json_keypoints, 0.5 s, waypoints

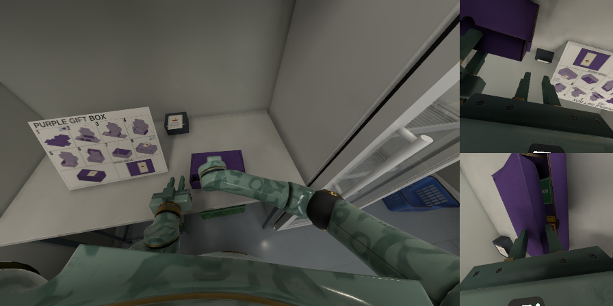R 432 93 961, 59 12 -80, -79 -15 -60, 36. L 352 217 1002, 92 20 -33, -22 98 -3, 24. Base. Head 5 52. Camera 106 7 1493, 62 6 -78, 9 -100 0
{"right": {"points": [361.1, 78.3, 1057.4, 453.5, 96.7, 978.0, 409.6, 88.5, 944.6]}, "left": {"points": [240.6, 193.6, 1041.2, 346.7, 238.7, 1001.4, 356.4, 195.6, 1002.8]}, "base": [0.0, 0.0, 0.000], "head": [0.089, 0.901]}

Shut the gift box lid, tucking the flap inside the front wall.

{"right": {"points": [392.0, 84.6, 1079.7, 469.6, 100.7, 978.3, 382.0, 83.4, 951.4]}, "base": [0.1, 0.1, -0.001], "head": [0.091, 0.901]}
